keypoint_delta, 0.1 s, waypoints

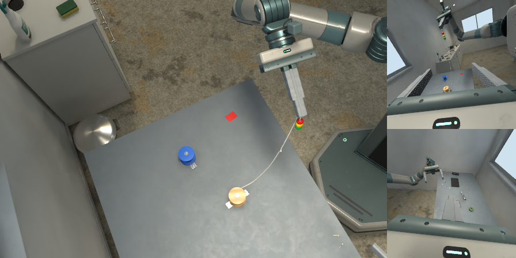R 169 883 432, 24 52 -82, -96 0 -28, 0. L 396 1067 167, -62 7 78, 78 16 61, 128. Camera 2305, -10 91 41, 99 11 0

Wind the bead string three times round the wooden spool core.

R505514387505500502505500501 L500500500500501499500500499
